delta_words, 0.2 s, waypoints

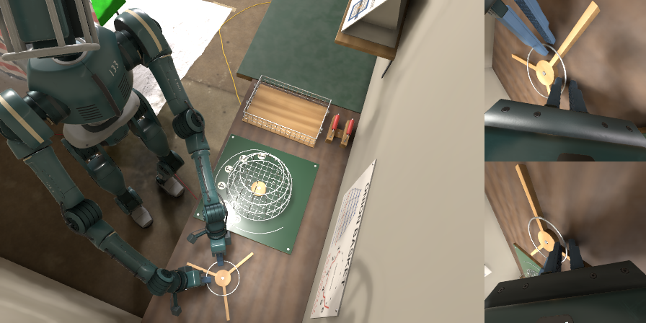R -89 1275 140, 57 81 11, -80 58 -13, 15. L -40 1277 210, 9 82 -57, -12 57 81, 15. Base. Camera 1297, 3 91 42, 100 -3 0

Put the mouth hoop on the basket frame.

R right 1 down 2 away 1 tipaway 0 L down 1 tipaway 0 B500500500
